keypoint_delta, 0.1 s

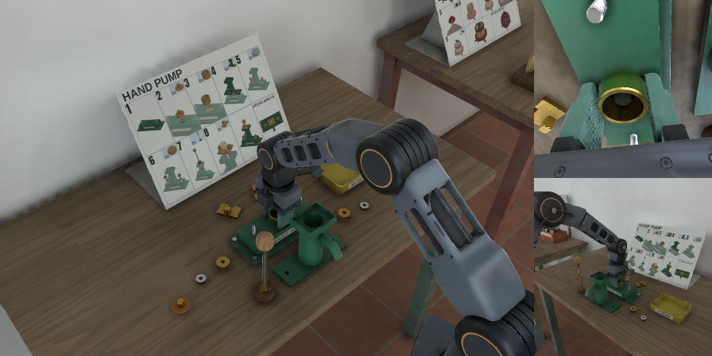R 24 953 888, -1 100 0, 65 1 -76, 40. Camera 1009, 0 69 73, 100 0 0

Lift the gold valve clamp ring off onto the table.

R500491500506500493494500507
